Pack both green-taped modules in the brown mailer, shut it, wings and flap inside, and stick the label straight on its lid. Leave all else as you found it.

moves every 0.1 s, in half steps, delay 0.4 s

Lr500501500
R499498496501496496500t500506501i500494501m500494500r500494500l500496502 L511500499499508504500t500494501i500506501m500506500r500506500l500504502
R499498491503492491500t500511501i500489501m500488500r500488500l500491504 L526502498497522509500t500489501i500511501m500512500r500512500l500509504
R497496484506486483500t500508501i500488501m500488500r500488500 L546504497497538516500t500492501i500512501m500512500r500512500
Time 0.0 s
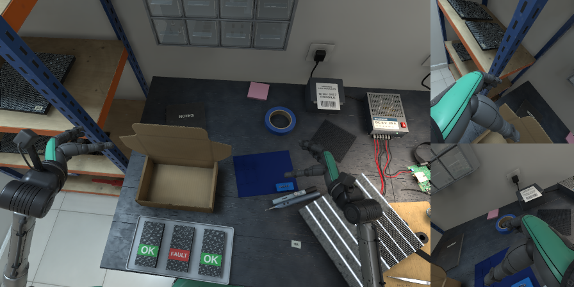C563 R554678328422549540547503588096t515488623i521606624m504606625r487607622l472604602e582683206 L422639327553557562584476450096t515512623i521394624m504394625r487393622l472396602e385665232

R495494479507480475500t500506500i500495500m500495500r500495500 L561504494495552521500t500494500i500505500m500505500r500505500
R494492475509474469500r500496500l500497502 L571504491495560526500t500499500i500499500r500504500l501503502
R493492472509472467500t500511501i500496500m500498500 L577502486497564528500t500488501i500504501m500502500
R491494470510470465500t500503500i500498500m500497500 L577502480498564529500t500497500i500502500m500503500
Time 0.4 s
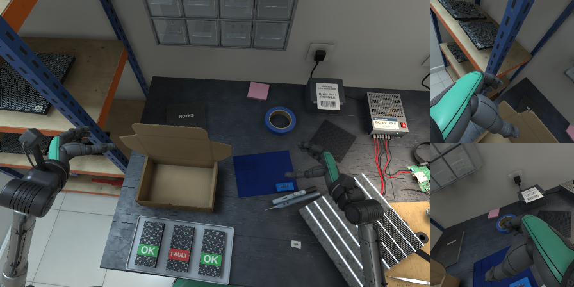C563 R553678326424553537543499590083t515497624i521595626m504596625r488596622l472597606e584682205 L427640327558562554577480440083t515503624i521405626m504404625r487404622l472403606e385664233

R492494468510468465500t500509501i500496501 L577502474501566528500t500490501i500505500e481460525
R493496466512468466500t501518499i500491500m500494500 L576504471505566527500t501481499i500510500m500506500e484460522
R495496466511468468500t500497500i500501500m500499500 L576510471508566526500t500499500i500499500m500501500
R495496466509468467500i500503499 L574518475509566524500t500508499
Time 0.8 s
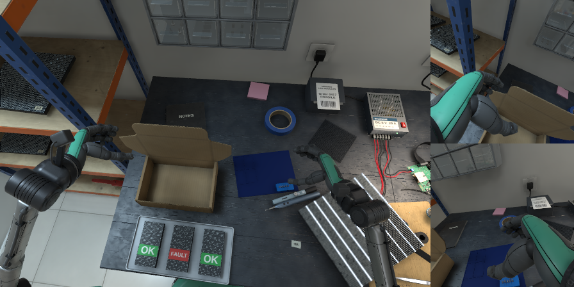C563 R552677320432568527524485596073t515504625i521591626m504593625r488592622l472594607e591678204 L443641323562574526548491413073t515495625i521408626m504407625r488408622l473406607e381658238

R495498466510468465500 L575530479511566523500i500494499
R495500465509466467500t500495499 L574538483513566524500
R495500465511466468500 L573542485516566522500m500499500
R497500465510466470500 L569544484516562520500
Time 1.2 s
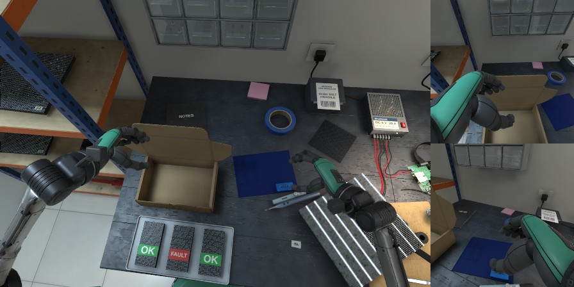C563 R551677313445581519497476597068t515507625i521590626m504591625r488592622l472594608e597673203 L457644316553585502504500400066t515490625i521410626m504410625r488408622l473406608e378650243

R498500468508468471500 L563542484518558517500
R498500468507470475500 L558540484518556515500
R498500468508470475500 L554538485518554515500e515318537
R498500468508470475500 L551538486518552515500
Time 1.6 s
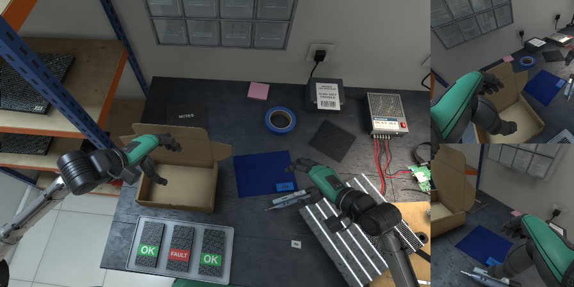C563 R551678306461591514469473591074t515502624i521592625m504591625r488592622l472594608e602669201 L471653312537593490459507409074t515498624i521408625m504408625r488408622l473406608e376637250

R499500466507468475500 L560542478519558513500
R502502465507466473500 L563540477523562512500
R500502462507462473500 L562540473525564513500
R501502460509462474500 L561538470526564511500
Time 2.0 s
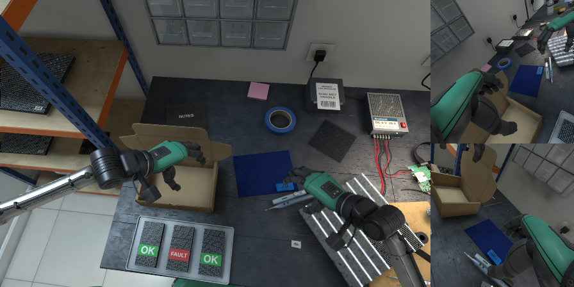C563 R551678299476596513446476580075t515502624i521592625m504591625r488592622l472594608e605665200 L482661309522597491427510432075t515498624i521408625m504408625r487408622l473406608e379604258

R502502458508460475500 L558536467524566510500
R504502459507462475500 L556536466524566510500
R502502465505464479500 L553536470525564508500
R502502469505470480500 L550534473525560507500
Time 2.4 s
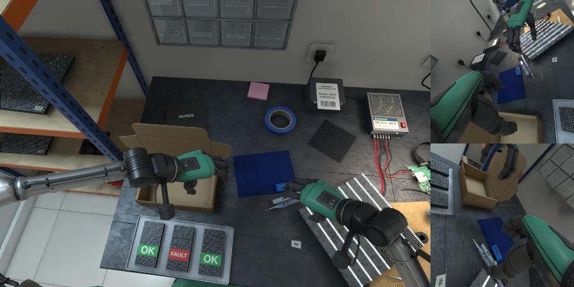C563 R552678292492599514423484562075t515502624i521592625m504591625r488592622l472594608e608661199 L493669305510600500405509471075t515498624i521408625m504408625r487408622l473406608e392593271

R502502475503476486500 L540528476520550505500
R502500482501484490500 L529520483514536503500
R499500489502490494500 L516510491508520501500
R499500496501496498500 L506504496
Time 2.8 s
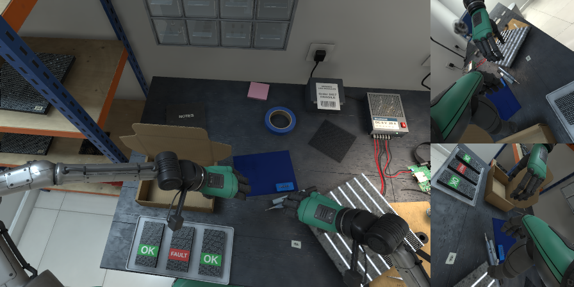C563 R553679284504598518409496541075t515502624i521592625m504591625r488592622l472594608e611658198 L504676299506599514401503516075t515498624i521408625m504408625r487408622l473406608e403594281

L501500498500502500500
hold
hold
B499501501
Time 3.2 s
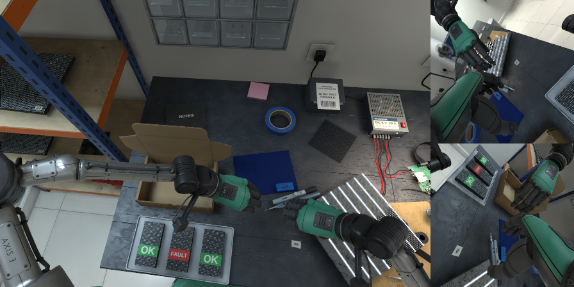C563 R553679282507598520406500533075t515502624i521592625m504591625r488592622l472594608e611657197 L508679297507598520406500533075t515498624i521408625m504408625r487408622l473406608e408595285

B495506504
R498498499 B488513509
L494498498 B481521515
B475528520
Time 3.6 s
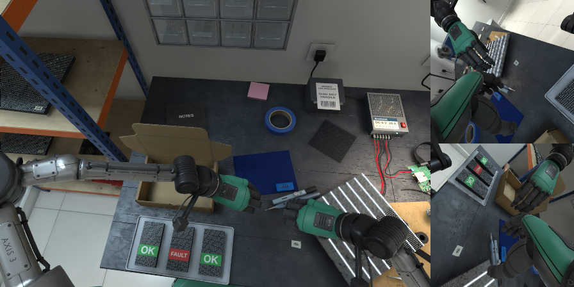C563 R553679282507598520406500533075t515502624i521592625m504591625r488592622l472594608e611657197 L508679297507598520406500534075t515498624i521408625m504408625r487408622l473406608e408596285

B470534524
B465537527
B463539528
B463540528
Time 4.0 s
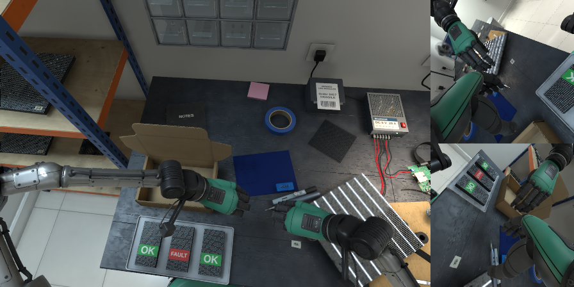C563 R541679280506598520405500530075t515502624i521592625m504591625r488592622l472594608e602657198 L495679293506598520405500530075t515498624i521408625m504408625r487408622l473406608e395596277

B465539528
B468535526
B472530522
B478525517
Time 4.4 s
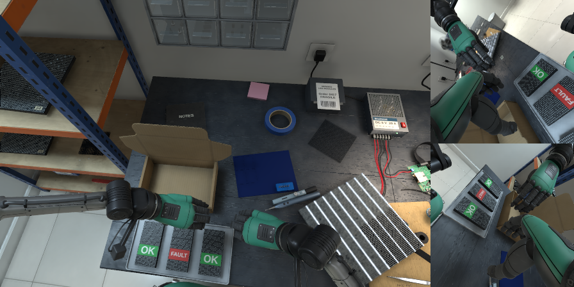C563 R514679274505598520403500522075t515502624i521592625m504591625r488592622l472594608e582657197 L468679284505598520403500523075t515498624i521408625m504408625r487408622l473406608e370596261

B484518512
B492509507
hold
hold
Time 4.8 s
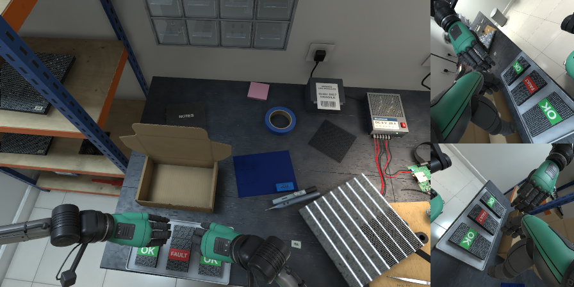C563 R493679268504598521401500516075t515502624i521592625m504591625r488592622l472594608e566657195 L446679275504598521401500516075t515498624i521408625m504408625r487408622l473406608e351596245

hold
hold
hold
hold
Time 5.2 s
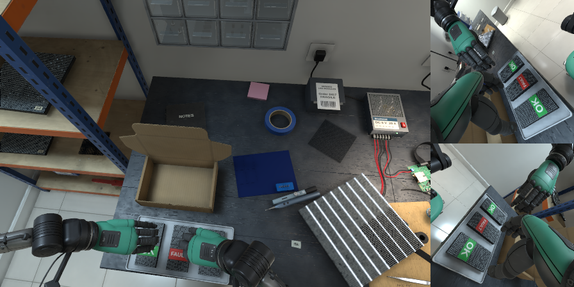C563 R490679267503598520401500515075t515502624i521592625m504591625r488592622l472594608e563657195 L443679273503598521401500515075t515498624i521408625m504408625r487408622l473406608e347596242

hold
R502522501 L502522501
R500548500 L499548502
R497574501 L497574501
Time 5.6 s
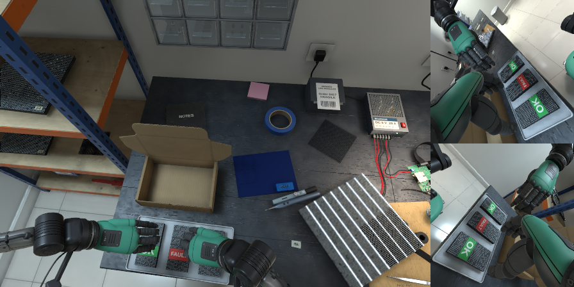C563 R490679267503598521401500515075t515502624i521592625m504591625r488592622l472594608e563657195 L443679273503598521401500515075t515498624i521408625m504408625r487408622l473406608e347596242

R497582501 L499582502500498500500
R500574500 L500574500
R500552500 L500552500
R500526500 L500526500
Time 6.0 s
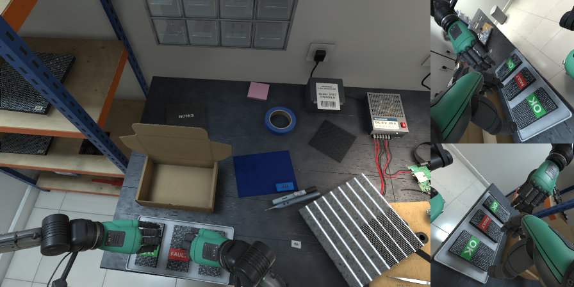C563 R490688267503598520401500515075t515502624i521592625m504591625r488592622l472594608e563658193 L443687273503598520401500515075t515498624i521408625m504408625r487408622l473406608e350598245

hold
hold
hold
hold
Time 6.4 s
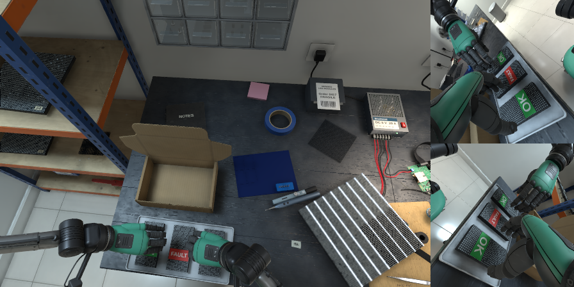C563 R490699268503598520401500515075t515502624i521592625m504591625r488592622l472594608e562661190 L443699274503598520401500514075t515498624i521408625m504408625r487408622l473406608e354601250

hold
R500500500 L497498501
L485498507502498501500
L463494517505496504500
L438490527508492509500e466480469
L414486534509488511500e457478458
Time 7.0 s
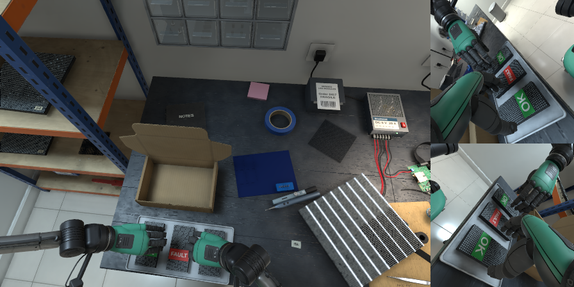C563 R490699268503598520401500515075t515502624i521592625m504591625r488592622l472594608e562661190 L443699274503598520401500514075t515498624i521408625m504408625r487408622l473406608e354601250

L395482536511484512500e446482443
L383478532511482510500e431488425
L381478520512482508500e431502417
L389480510509482505500e428514408
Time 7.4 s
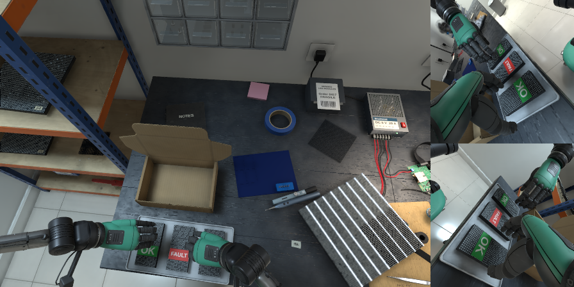C563 R490700268503598520401500515075t515502624i521592625m504591625r488592622l472594608e562661190 L431697279497597525401495509075t515498624i521408625m504408625r487408622l473406608e347599244

L406486497506482502500e434534408
L429492484505486498500e441552408
L460498476504490493500e454570419
L491500470502496488500e466582427
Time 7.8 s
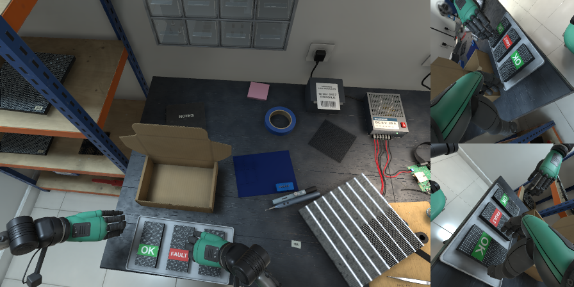C563 R490699268503598520401500515075t515502624i521592625m504591625r488592622l472594608e562661190 L408693284489594531401490496075t515498624i521408625m504408625r487408622l473406608e333599227

L521502469501502485500e478592446
L546498469504508482500e493596459
L560496472504512482500e500594475
L570490475504516482500e508586490
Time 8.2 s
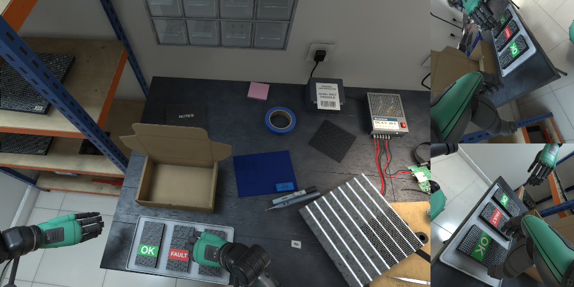C563 R490699267503598521401500515075t515502624i521592625m504591625r488592622l472594608e562661190 L399692279492594533401496489075t515498624i521408625m504408625r487408622l473406608e322613210

L571486478505516485500
L563486482505514487500
L549486487504512489500
L531490490503508492500e509522505
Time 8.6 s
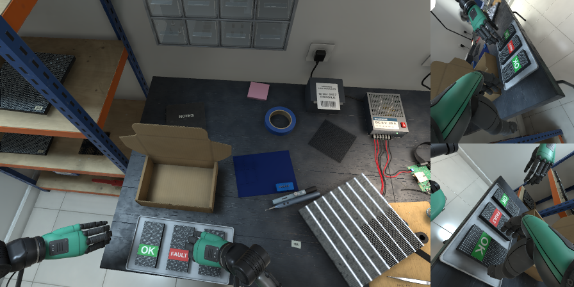C563 R490699268503598521401500515075t515502624i521592625m504591625r488592622l472594608e562661190 L411691274507593536400508497075t515498624i521408625m504408625r487408622l473406608e322632204

L515496494e501504503
L505498498
hold
hold
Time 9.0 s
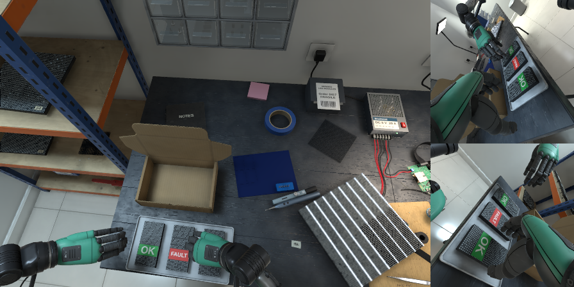C563 R490699268503598521401500515075t515502624i521592625m504591625r488592622l472594608e562661190 L422689271517591537401516505075t515498624i521408625m504408625r487408622l473406608e324642205

L515504505497502503500
L533510507493506508500
L559518512487508514500
L573522515483510519500
L580524515481510519500
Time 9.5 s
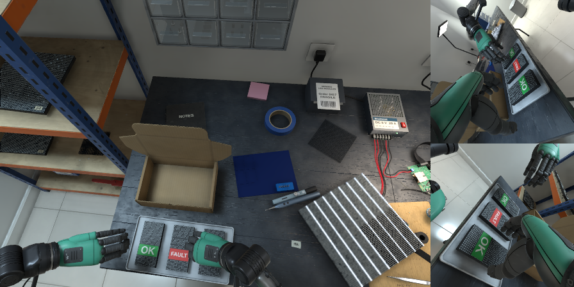C563 R490699268503598520401500515075t515502624i521592625m504591625r488592622l472594608e562661190 L422689271517591537401516505075t515498624i521408625m504408625r487408622l473406608e325645206

L570526511483510518500
L546528507490506511500
L520526503
L504518499500500500500
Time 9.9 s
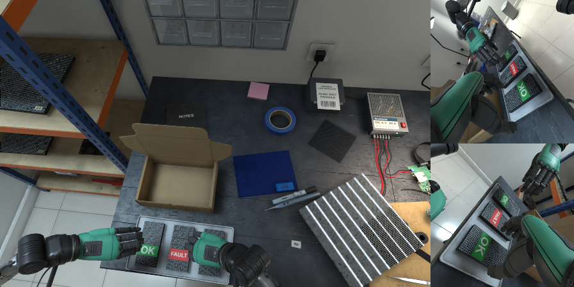C563 R490699268503598520401500515075t515502624i521592625m504591625r488592622l472594608e562661190 L434693273509596527401506511075t515498624i521408625m504408625r487408622l473406608e341663220

hold
hold
hold
hold
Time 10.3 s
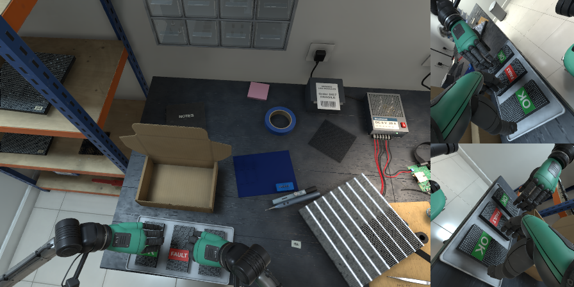C563 R490699268503598520401500515075t515502624i521592625m504591625r488592622l472594608e562661190 L442699274503598521401500514075t515498624i521408625m504408625r487408622l473406608e349667225

L498498499
hold
L498498499
hold
hold
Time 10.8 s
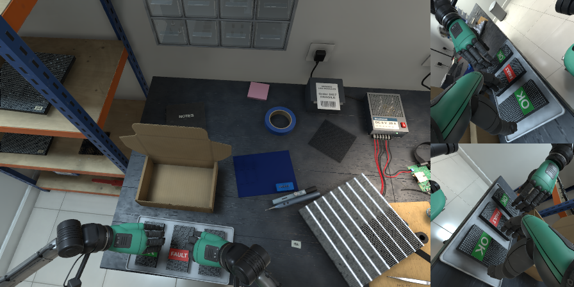C563 R490699268503598520401500515075t515502624i521592625m504591625r488592622l472594608e562661190 L442699274503598521401500514075t515498624i521408625m504408625r487408622l473406608e349667225

hold
L503518499
L504538499
L504548499
L502542501
L503536499
L501530498
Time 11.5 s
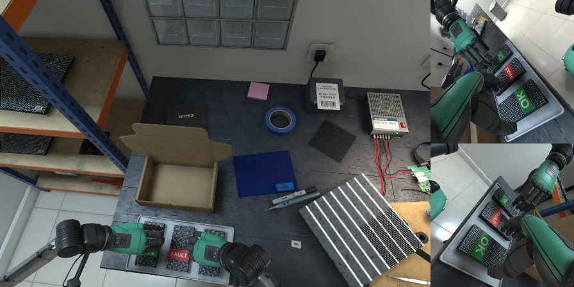C563 R490699268503598521401500515075t515502624i521592625m504591625r488592622l472594608e562661190 L442701273503598521401500514075t515498624i521408625m504408625r487408622l473406608e349668224

L500518500
hold
hold
hold
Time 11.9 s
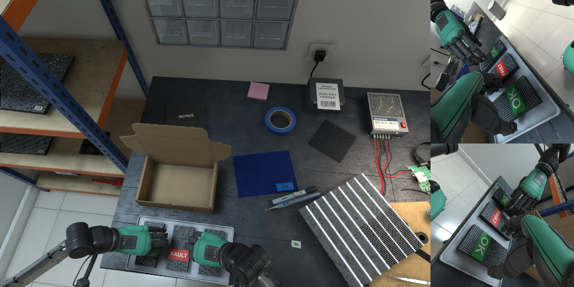C563 R490699268503598520401500515075t515502624i521592625m504591625r488592622l472594608e562661190 L443710273503598521401500514075t515498624i521408625m504408625r487408622l473406608e350670222

Lt500494500i500507500m500506500r500506500l500505502
Lt500488500i500512500m500511500r500511500l500511502
Lt500488500i500513500m500512500r500512500l500511501
Lt500488500i500507500m500512500r500512500l500511500
Lt500492500i500504500m500500499r500503500l499502499
